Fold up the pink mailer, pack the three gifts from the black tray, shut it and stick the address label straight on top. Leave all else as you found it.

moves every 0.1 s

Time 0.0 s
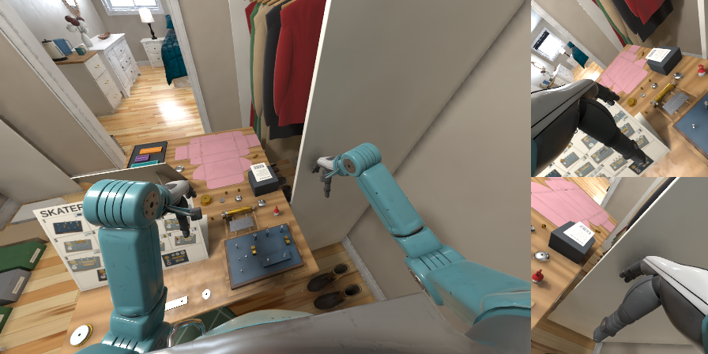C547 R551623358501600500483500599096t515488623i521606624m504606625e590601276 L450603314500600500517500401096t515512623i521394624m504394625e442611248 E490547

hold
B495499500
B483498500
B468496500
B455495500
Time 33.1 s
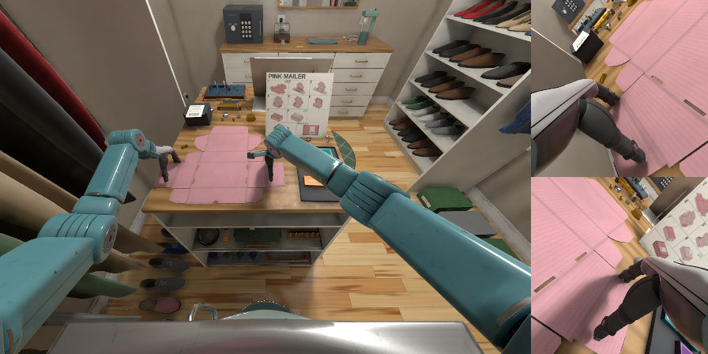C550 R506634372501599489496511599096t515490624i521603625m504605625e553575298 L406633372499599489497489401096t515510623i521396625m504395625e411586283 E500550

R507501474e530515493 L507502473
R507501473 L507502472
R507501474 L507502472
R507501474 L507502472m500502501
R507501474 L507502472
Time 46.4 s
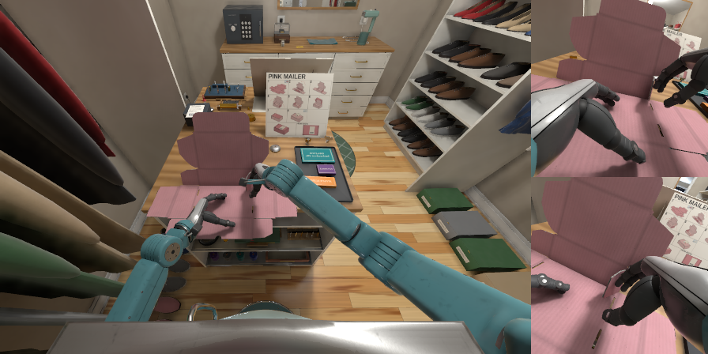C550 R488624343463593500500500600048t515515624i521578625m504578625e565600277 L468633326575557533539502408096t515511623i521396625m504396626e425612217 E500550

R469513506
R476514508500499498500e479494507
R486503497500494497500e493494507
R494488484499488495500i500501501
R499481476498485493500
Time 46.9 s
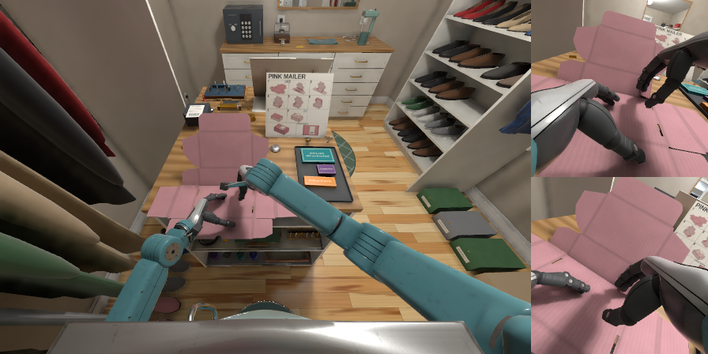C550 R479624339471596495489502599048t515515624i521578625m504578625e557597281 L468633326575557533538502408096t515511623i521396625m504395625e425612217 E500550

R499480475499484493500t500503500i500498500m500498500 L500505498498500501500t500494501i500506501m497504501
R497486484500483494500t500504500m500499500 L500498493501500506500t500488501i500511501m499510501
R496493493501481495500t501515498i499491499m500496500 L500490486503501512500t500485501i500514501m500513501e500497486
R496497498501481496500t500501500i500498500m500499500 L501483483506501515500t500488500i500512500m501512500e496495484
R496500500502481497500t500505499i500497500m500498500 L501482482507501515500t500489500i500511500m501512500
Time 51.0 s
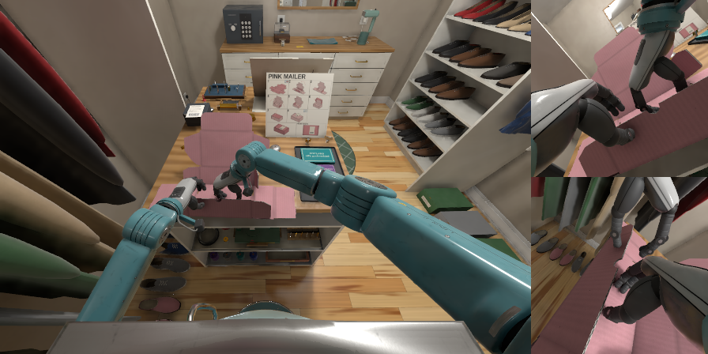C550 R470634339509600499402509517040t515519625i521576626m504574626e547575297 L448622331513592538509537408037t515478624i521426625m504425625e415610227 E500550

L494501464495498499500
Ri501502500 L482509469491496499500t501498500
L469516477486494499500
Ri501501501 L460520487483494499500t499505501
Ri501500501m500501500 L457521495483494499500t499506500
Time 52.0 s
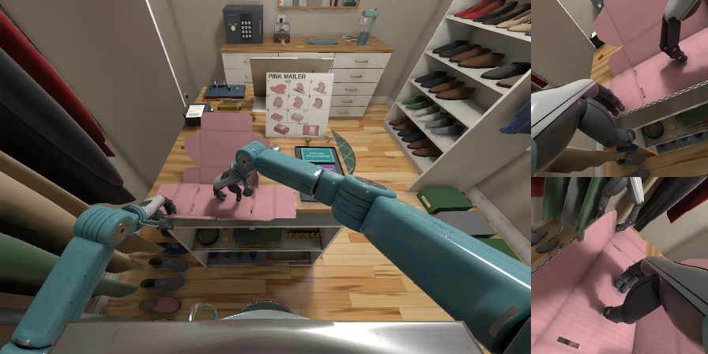C550 R470634339509600499402509517041t515519625i521575625m504575626e547575297 L424632317513599503524500403040t515481624i521426625m504425625e402604225 E500550

L500500500500500500500
Rm500499500
L499499503
Ri501499500 L494496515500502500500
L491491528500503500500
L498485534500503500500
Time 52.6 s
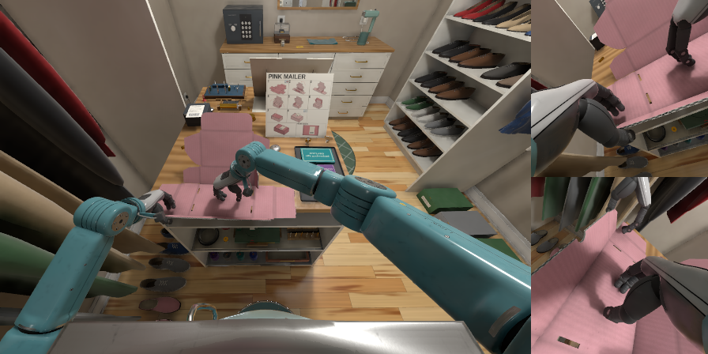C550 R470634339509600499402509517040t515519625i521575625m504574625e547575297 L422630324514599503522500402040t515481624i521426625m504425625e400603231 E500550

Rm500501500 L509482533
L522483527
Ri500499500 L532487519
L538494508
Rm500501500 L539500498t502499500
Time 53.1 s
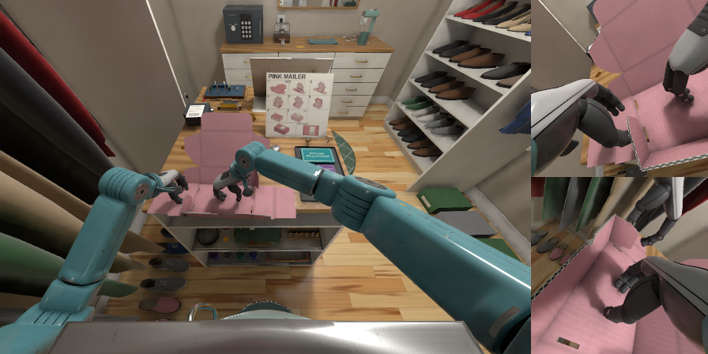C550 R470634339509600499402509517040t515519625i521574625m504574625e547575297 L434623335514599503520500402041t514481624i521426625m504425625e407605248 E500550

L534506488
Ri500499501 L523509485
L502502497
L482494512t502500500
L466494514e480490506
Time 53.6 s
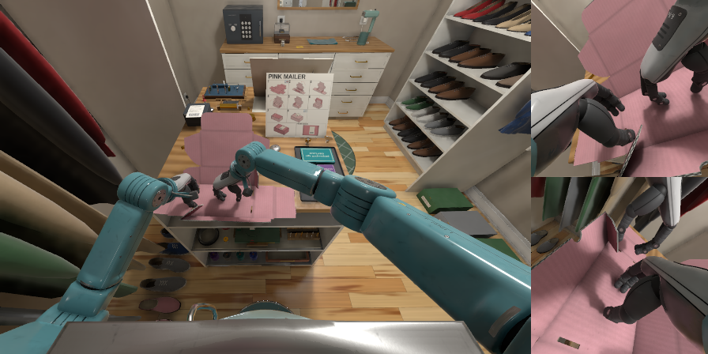C550 R470634339509600499402509517040t515519625i521574626m504575625e547575297 L440624334514599503520500402040t516480624i521426625m504425625e410607248 E500550

L458498508500500499500t500498500i500502500m500502500
L460502508500500495500t499496500i500505500m500504500
L467506513501502491500m500504500
Ri501500500 L471508521502503487500t499496500i500505500m500504500
L472508527502503484500t499500500i500501500m500501500
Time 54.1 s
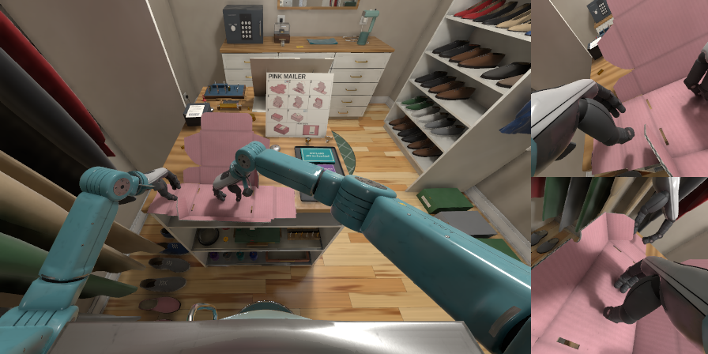C550 R470634338509600499402509517040t515519625i521574626m504575625e547575297 L422625340526597503517498402031t515476624i521431625m504429625e400602247 E500550

L474507531503503483500t500492499i500505499m500502500
L479507534503503483500t500499500i500501500
Ri501500500 L487507536503503483500t501494499i500504499m500502500
L496508536503502483500t501486496i500510497m500506498
L510511530502502483500t500500501i500500501m500500501
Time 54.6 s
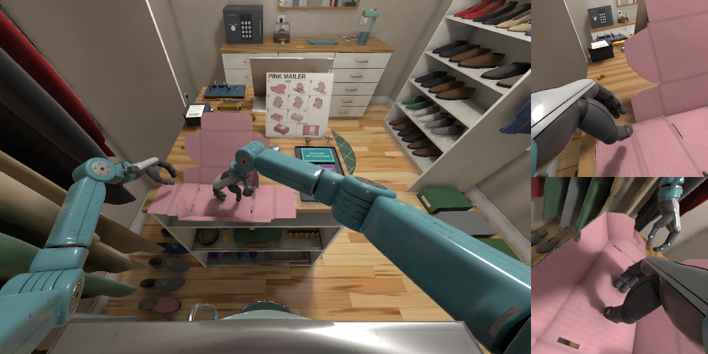C550 R470634339509600499402509517040t515519625i521574625m504575625e547575297 L414628359556583505511498401019t516469623i521437624m504433625e401596262 E500550

L521514520502503484500t500495499i500503500m500502500
L525514507503503486500t499509502i500493502m500498501
Ri500499500 L523512498502502488500
L514508496501501493500
Lt500503501
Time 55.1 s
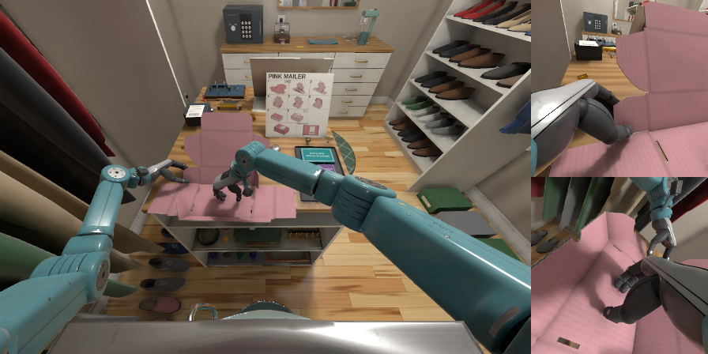C550 R470634339509600499402509517040t515519625i521574625m504575625e547575297 L424633363574567505507500400024t515472624i521433625m504433624e409598268 E500550

Lm500499501
hold
L501501498
L499495491499500502500
L498487484499500505500
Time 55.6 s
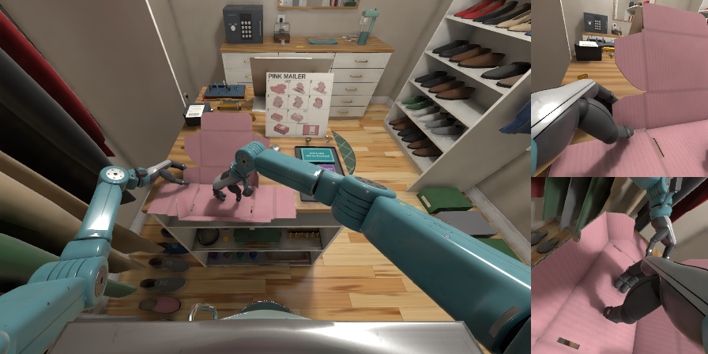C550 R470634338509600499402509517040t515519625i521574625m504575625e547575297 L424632360573569505507500400026t515474625i521433625m504432625e408599266 E500550

L501481481499500510500
L508480481499501515500
L516481482499501517500i500501500
L521485483498500517500
L526490486498500517500
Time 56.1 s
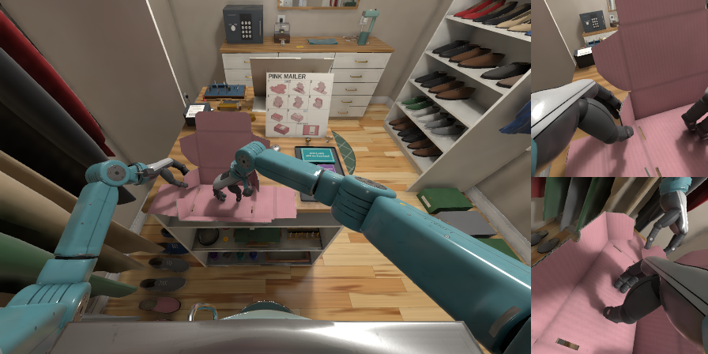C550 R470634338509600499402509517040t515519625i521573625m504574625e547575297 L429624351553585504507500400027t515474625i521432626m504432625e403601255 E500550

Ri500501500 L529495489499501516500
L532501493500501513500i501503499
L533507498499501509500
Ri500502501 L530513504499500505500
Rm500500501 L525514506
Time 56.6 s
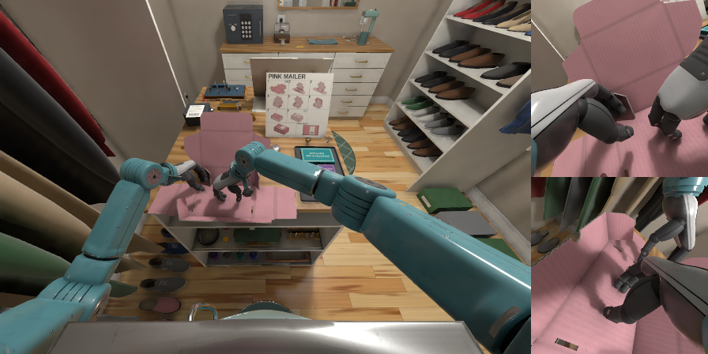C550 R470634338509600499402509517039t515519625i521573625m504574625e547575297 L445627349533594502507500400026t515474625i522434625m504432625e409603257 E500550

Ri500503501 L515503497
L506489485
L502480476
R502502500t500503500i500499500m500497500 L502479475i500499501
R506490503t500504500i500498500m500498500e506490506 L501486485
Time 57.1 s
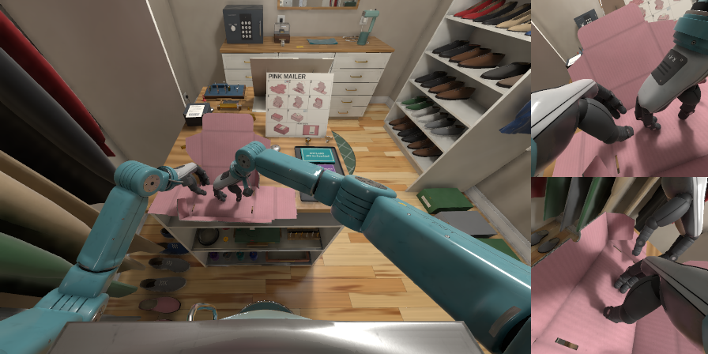C550 R470634338510600499402510517038t516520625i521573625m504573626e547575297 L449620340533594503507500400026t515474625i522433625m504432625e409605253 E500550

R509477506499502499500t501514498i500492499m500495499e514480512 L500495495
R510471506500507502500t501523494i499485497m500493498e522479513
R509473504501512505500t501522494i499485497m500492498e527487509 L501500500500501499500t500502500i499498500m500498500
R509474504502515506500t499492502i500505501m500501501 L506500499501504499500t500508500i499492500m500493500
R509475504502517506500 L511502499501508499500t500510500i500490500m500491500
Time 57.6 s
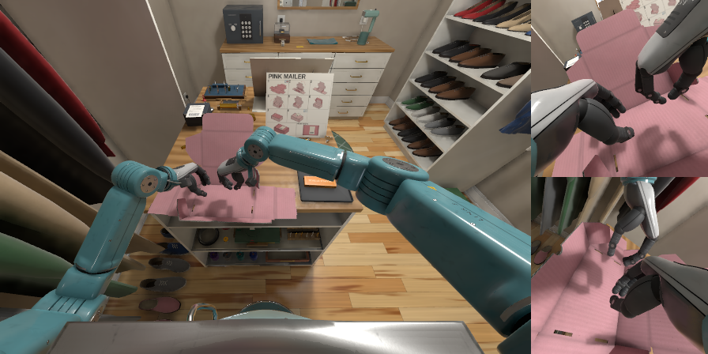C550 R475620341503600500406503535015t516536622i521563624m504567625e559568302 L451619339535594502503501400034t515478625i521429626m504428625e409605253 E500550

R512477502502517506500t499483504 L514504500501510499500
R515481498503517507500 L514506502502510499500m500496500
R520488493503517507500 L514508503502510499500
R523494490502517507500 L514512503502510499500
R523498488502517507500 L512517504502510499500
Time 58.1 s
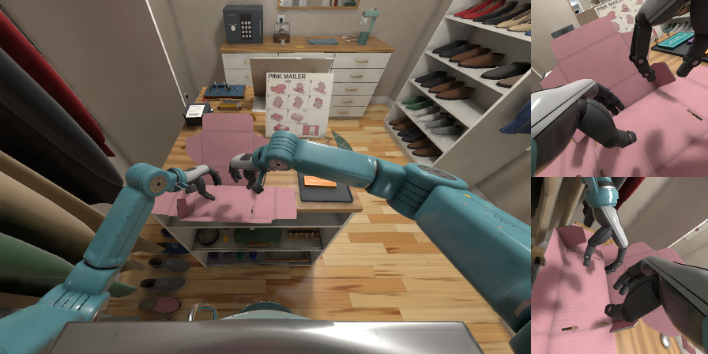C550 R483612339492600505421491560031t515524624i521570625m504570626e575570299 L457623340536593498486503401046t515484625i521423626m504423626e409604254 E500550

R523500487502517506500 L510520503502509498500
R523501487502517506500 L506521503502508498500
R523501487502517506500 L504522502501507499500
R524502486502516506500 L502519501501505500500
R524502486502516507500e520515480 L500515500501504500500
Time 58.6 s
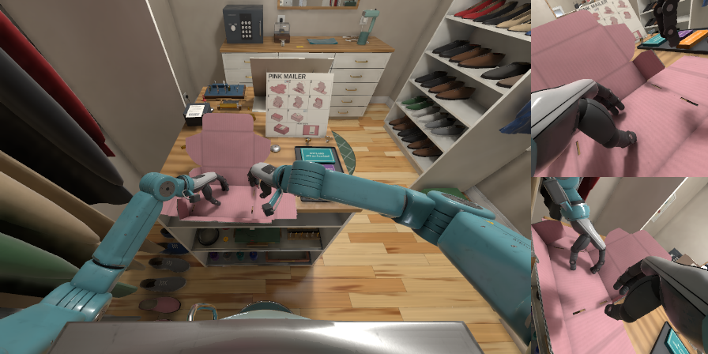C550 R497612332482597514447478582031t515524624i521570625m504570626e588579289 L461633341538593496472507404046t516484625i521423626m504423625e410605254 E500550

R523502487503517507500e518514480 L500510499
R522503487503517506500
R522504487502517506500
R521507486502517506500 Lt497499500
R517511486502517506500
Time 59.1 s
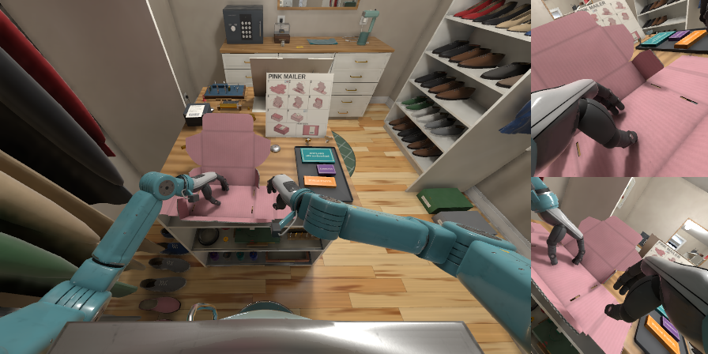C550 R508614324477594526479469593031t515524624i521570625m504570626e596588277 L460634342537593495470507405046t517484624i521423626m504423625e410604255 E500550

R512516486502517506500
R508520486502516506500 Lt496498500
R503523486502514505500 Lm499499501
R495529487502509503500e489517482
R486532489e486514488 Lt496498500
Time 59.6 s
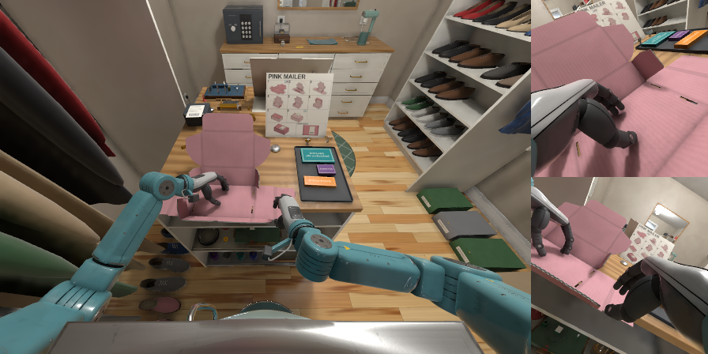C550 R510625318475591535503465594031t515524624i521570625m504570626e593599265 L461634342537593495470507405047t516484624i521423626m504423625e410604255 E500550

R477524494e479513496 Lt496498500
R473512498e474511502 Lt495498500
R481504500 Lm500498501
R493501501 Lt495497500
hold
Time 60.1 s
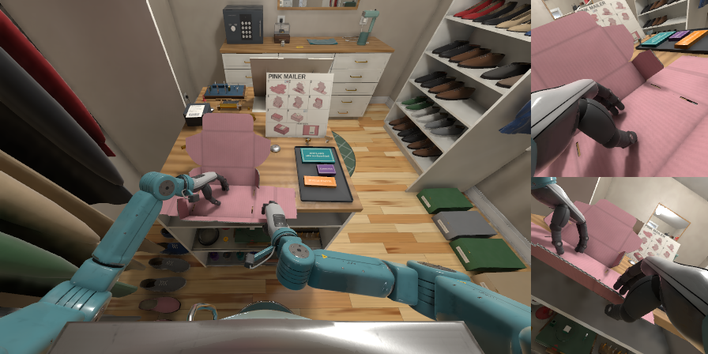C550 R501631316476590535503465594031t515524624i521570625m504570626e584603264 L461633342537593496471507405046t516484625i521423626m504423625e410604255 E500550

Lm500498500
hold
Lt494497499
R502496507499500500500
R506488517
R503483526496500500500
R494481530493500500500 Lm500499501
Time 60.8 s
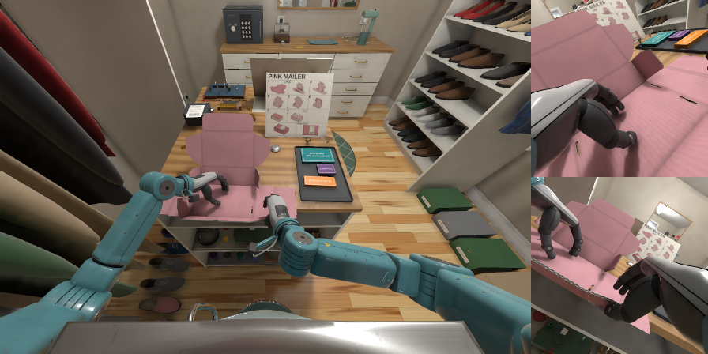C550 R502627321475591533503467594033t515522625i521570625m504570626e584601268 L461634342537593495471507405046t516484624i521423626m504422625e410604255 E500550

R483483529490500500500e478488529 Lt493497500
R472487524489500501500e468489529
R465493516489500501500
R462500506489500501500t501502500
R466506497492500500500
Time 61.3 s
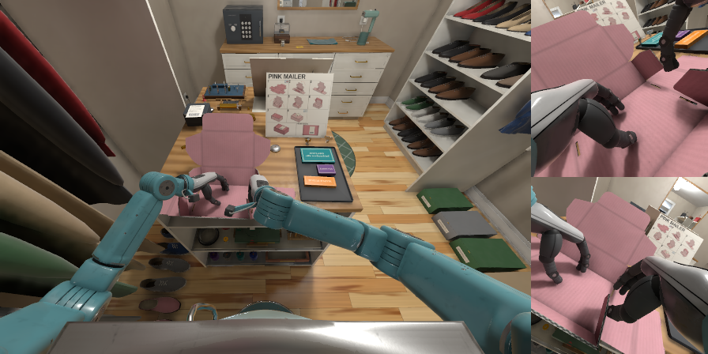C550 R487622331475596514504486599032t514523624i521570625m504570626e568597280 L461633342537593495471507405046t516484624i521423626m504422625e410604255 E500550

R472510489496500500500t502502500
R488507493 Lm500499502
R511496507501500500500
R531491512505500500500t501499500e531496502
R542495504510500500500e545499493 Lt493497500m500499501
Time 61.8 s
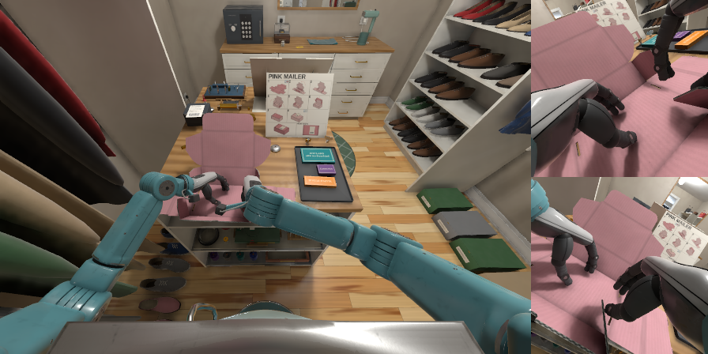C550 R485623330475596513504488599030t516525624i521570625m504570626e567597280 L461633342538593496471507405046t516484625i521423626m504423626e410604255 E500550

R542499501510500500500t500494500i500505500m500505500e544500488
R535499509506500500500t499491500i500508500m500508500e535497492 Lt492496499
R526499516501501503500e525494497
R519499518496503509500
R516499518493505513500t500498500
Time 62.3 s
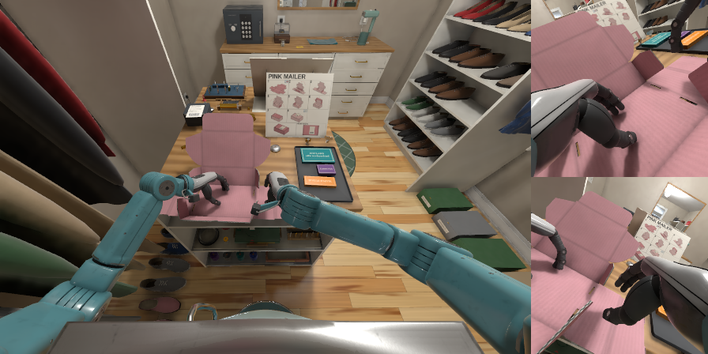C550 R504621335470593521507480598047t515516624i521578625m504578626e585595276 L461633342538593496471507405046t515484625i521423626m504423626e410604255 E500550

R514498518491506515500 Lm500498500
R512498519491506516500 L499510499
R509498520491506516500
R507499521492506516500
R505498521492506516500
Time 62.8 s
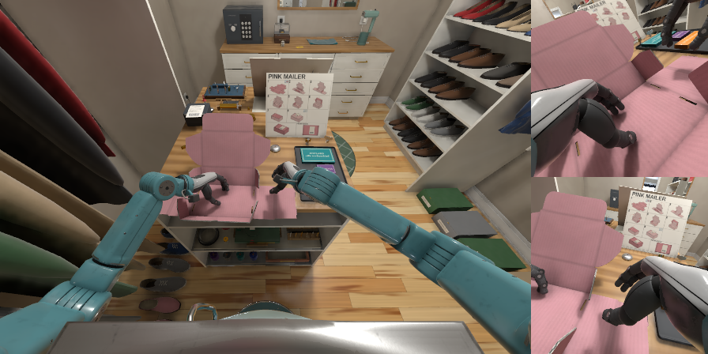C550 R509619345446583512521499598048t515515624i521578625m504578626e590594275 L461633342538593495471507405046t515484624i521423626m504422625e410604255 E500550

R505498521492506516500
R504498522492506516500
R504498521491506516500e500496504
R504498521491506515500 Lm500500501
R504499521492506515500
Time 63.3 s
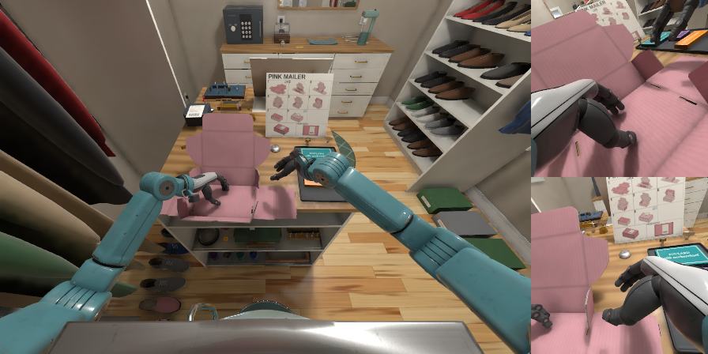C550 R510617355425565507528522593048t515515624i521578625m504578626e589593276 L461634342538593495471507405046t515484624i521423626m504422625e410604255 E500550

R503499521492506516500
R504499521492506516500
R504499521492506515500
R503499520492506515500 Lt492496499
R502499520491506516500
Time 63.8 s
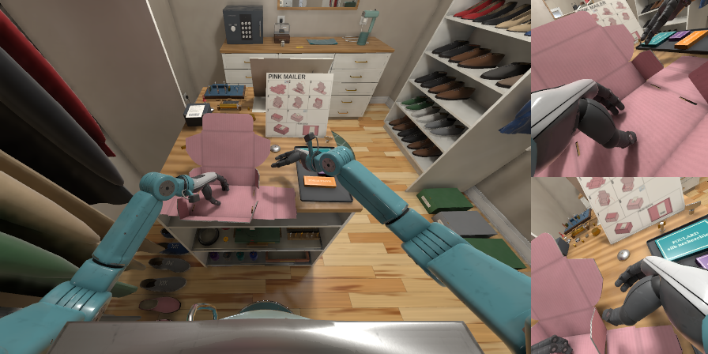C550 R512616366409542508528544585048t515515624i521578625m504578626e586593279 L461634342538593495471507405046t515484624i521423626m504422625e410605255 E500550

R498499520492505514500
R492499520494504511500
R479499517497503507500
R464500512
R458500509499501500500
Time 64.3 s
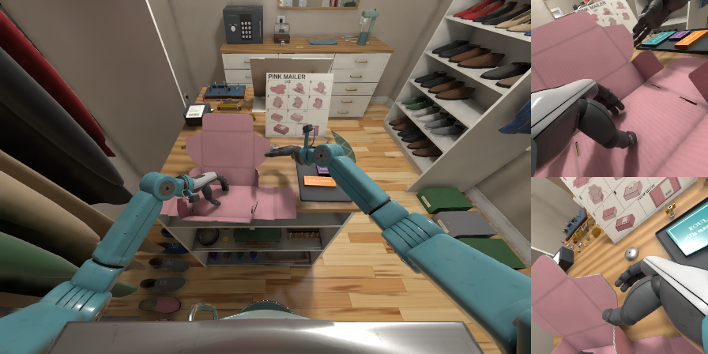C550 R503614375404526511524556579048t515515624i521578625m504578626e575591284 L461634342538593496471507405046t515484624i521423626m504423625e410605255 E500550

R462501506
R474501505
R488502503 Lm499500500
hold
R500501501
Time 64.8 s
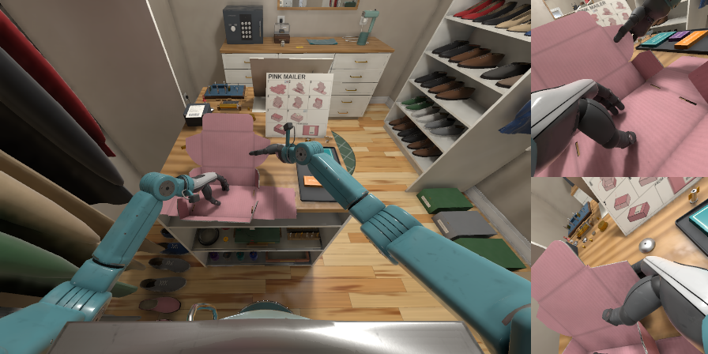C550 R492614376404526511525557579048t515515624i521578625m504578626e566590288 L461634342538593495471507405046t515484624i521423626m504422625e410605255 E500550

hold
R500498497504499499500
R500493491510496496500e514505494
R500490485514495495500e518507491
R500490483515494495500 Lm500501501
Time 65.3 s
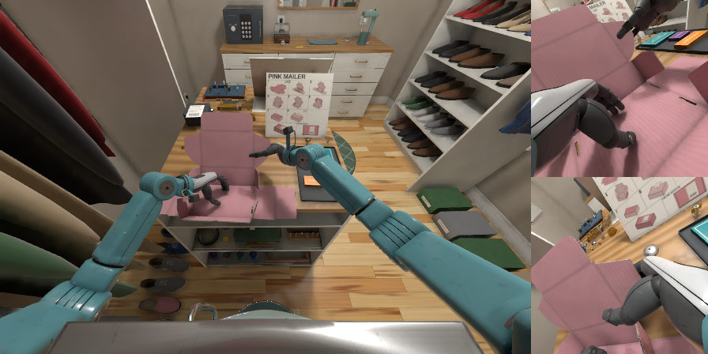C550 R492611371405530510523543587048t515515624i521578625m504578626e571592285 L461633342538593495471507405046t515484624i521423626m504422625e410605255 E500550

R499492482516494495500
R499493481516494495500 Lm501501501
R499494481516494496500
R499496481516494496500
R499497479516494496500 Lt492495500
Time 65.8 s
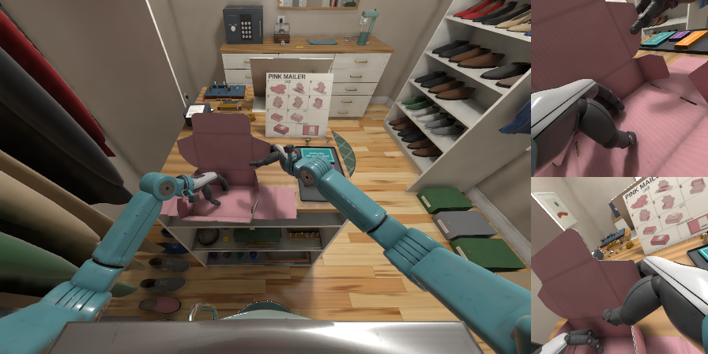C550 R492607362407535510516516597048t515515624i521578625m504578626e578597277 L461633342538593496471507405046t515484624i521423626m504423626e410605255 E500550

R500497478514495497500
R499497476510496497500
R499497475505497497500 Lm500500499
R499499487501499499500 Lt492496499
R500503510500500501500
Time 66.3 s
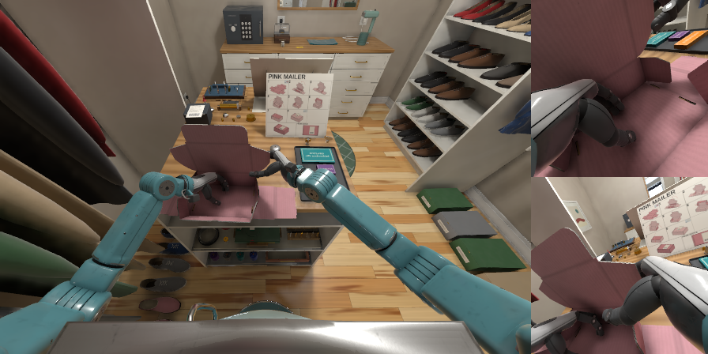C550 R492606350408538510511500599049t515515624i521579625m504579626e583601270 L461633342538593495471507405044t515482625i521423626m505424625e410604255 E500550

R500505525497501503500 Lm499499500
R500505527491503503500
R499504525486505503500 Lt493497499
R499504524483506504500
R500506524482507504500e487491516 Lt493498499
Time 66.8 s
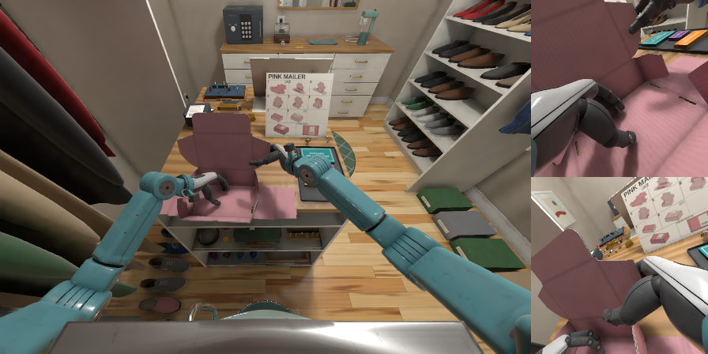C550 R492608363406534509516518597048t515515624i521579625m504578626e578597278 L461634342537593495471506405045t515483624i521423626m504423625e410604256 E500550

R500507523483506504500
R499509522483506505500
R500511521483506505500 Lm500499501
R508510515487505504500
R525505506493503502500
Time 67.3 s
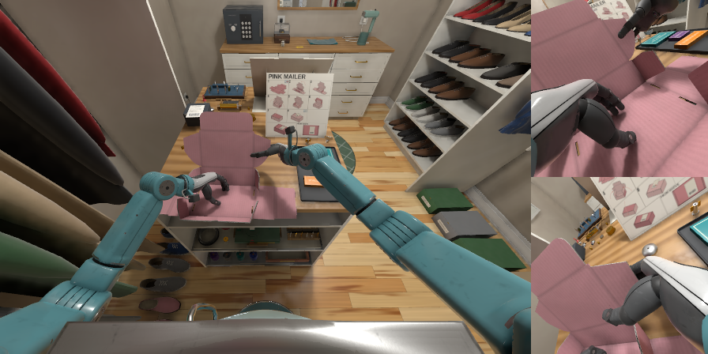C550 R494612373405528510523548584048t515515624i521578625m504578626e571592285 L461634342538593495471507405045t515483624i521423626m504423625e410604255 E500550

R539502499498501500500 Lm500499501
R545501495
R536501496e532495492
R517500499e525487502 Lm500498501
Re518483508
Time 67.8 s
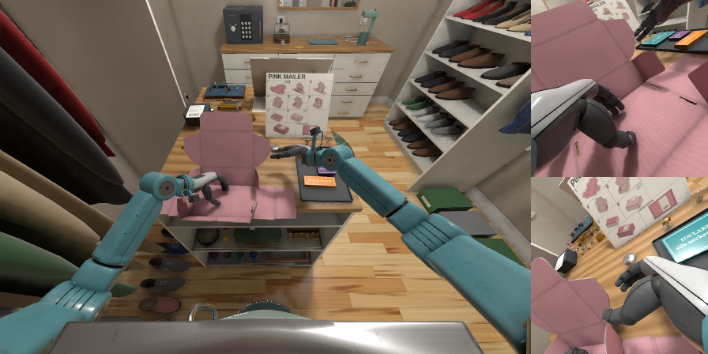C550 R510612371405528510524549584048t515515624i521578625m504578626e586590282 L461634342538593495471507405045t515484624i521423626m504423625e410604255 E500550

Re515482509
Re513481510
R500501501e512480510
Re510480510
R501502497t500496500i500503500m500503500e510484506 Lm500497501
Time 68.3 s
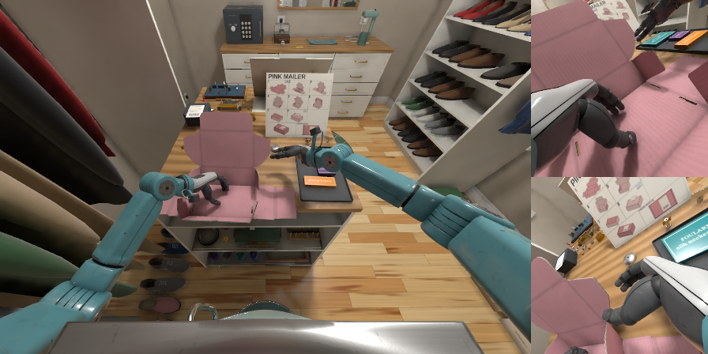C550 R510612371405528511524549584048t515515624i521578625m504578626e593580287 L461633342538593495471507405045t515484624i521423626m504423625e410604255 E500550

R504505486t500491500i500508500m500508500e515495494
R505509472501500499500t500492500i500508500e517511480
R502514459504503497500e515527465
R499515453507505496500e510536456
R497514451508506495500 Lt493498500
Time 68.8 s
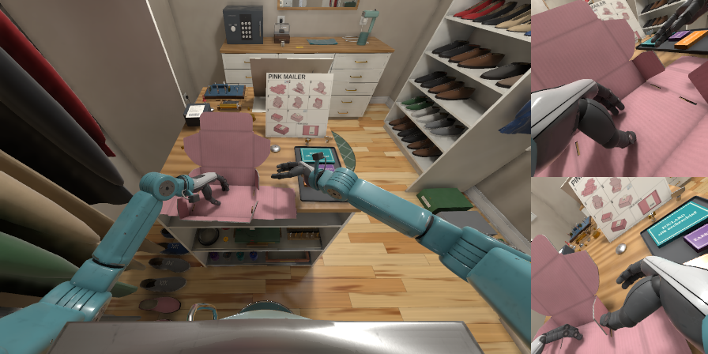C550 R512617354406531516529543586064t515507624i521587625m504586626e600588274 L461634342538593495471507405045t515483624i521423626m504423625e410605255 E500550

R497514451509507495500 Lm500497501
R497514451509507495500
R497515450509507495500 Lm500497501
R497515450509507495500e488523440
R497515450509507494500e486518437 Lt493499499
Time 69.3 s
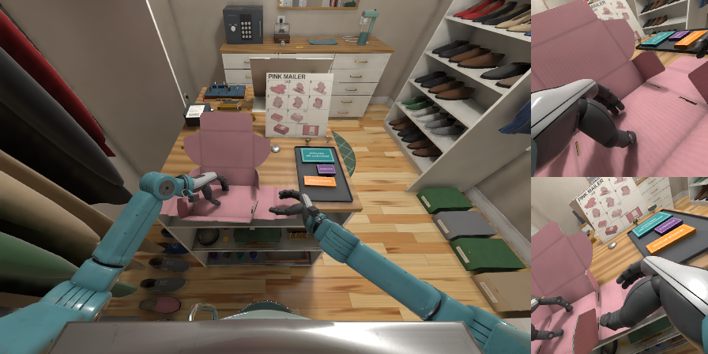C550 R511625325414536535545523586064t515507624i521587625m504586626e597604244 L461634342538593495471507405045t515483625i521423626m504423625e410604255 E500550

R496514450510507494500e481513434
R496517452510507495500
R494524458509507495500 Lt494499500m499497501
R493531468508506494500e460501442
R492532484507505495500e461501463
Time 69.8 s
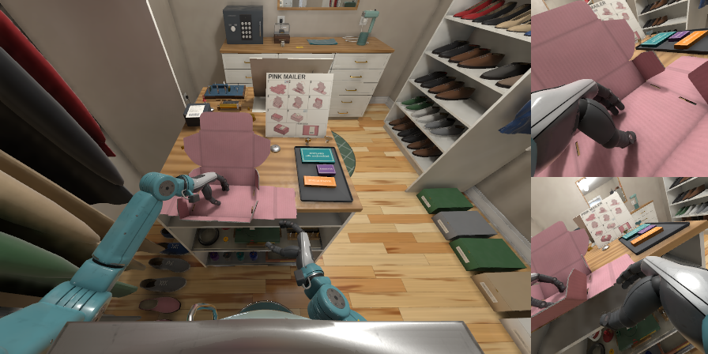C550 R509635305422537550556506583064t515507624i521587625m504586626e582608209 L461634342538593495471507405046t515483624i521423626m504423625e410605255 E500550

R492527496505504497500
R495516500
hold
R500501501500500499500
hold
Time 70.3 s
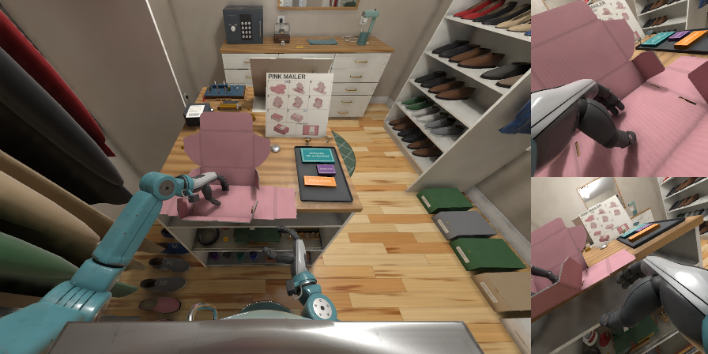C550 R507642303425537554558500581064t515507624i521587625m504586626e573608204 L461633342538593495471507405046t515483624i521423626m504423625e410604255 E500550

hold
Lt495500499m500497500
hold
R495501510 Lt495500500
R488500521
R484500527
R483500527 Lm499498501
